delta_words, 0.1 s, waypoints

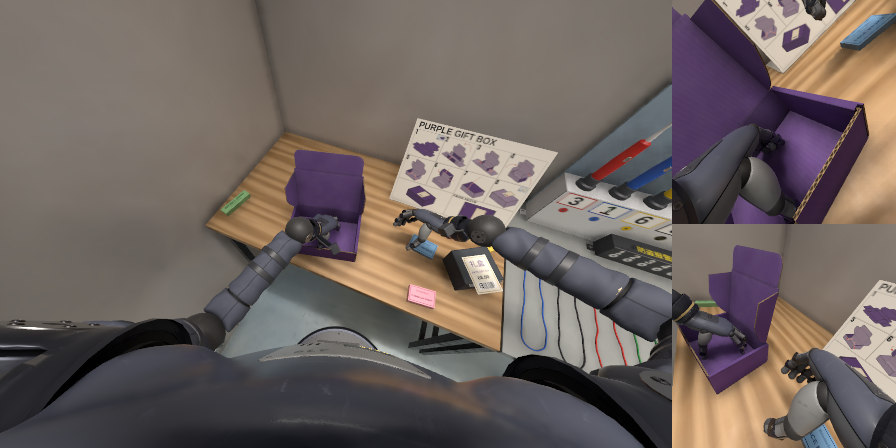R 207 601 327, -46 88 -10, -28 -5 96, 68, tips 15 6 125, 21 88 125, 4 88 125, -13 89 122, -27 90 109. L -26 706 368, 0 100 0, -56 0 -83, 89, tips 15 5 124, 20 -99 126, 2 -99 124, -13 -100 122, -28 -100 105. Base. Head 5 59. Camera 723, 0 86 52, 100 0 0

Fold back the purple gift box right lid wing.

R right 30 down 18 near 80 tipaway 10 ccw 29 tipright 11 open 15t500492500i500507500m500508500r500508500l500507497 L right 39 down 5 near 16 tipnear 1 ccw 3 close 1t500500500i500500500m502501501r500500500l500500500 B500500500 E503496
